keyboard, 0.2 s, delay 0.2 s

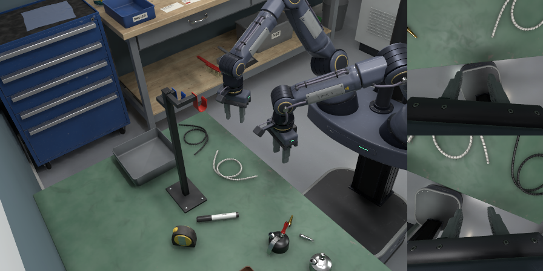R 30 931 1125, 1 100 0, -88 1 47, 45. L 168 931 919, 1 100 0, -38 0 92, 45. Camera 1897, -6 67 74, 100 9 0

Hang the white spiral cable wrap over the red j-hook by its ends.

R> a21 f16 s14 q4 x7 L> a28 f16 w10 e4 x7
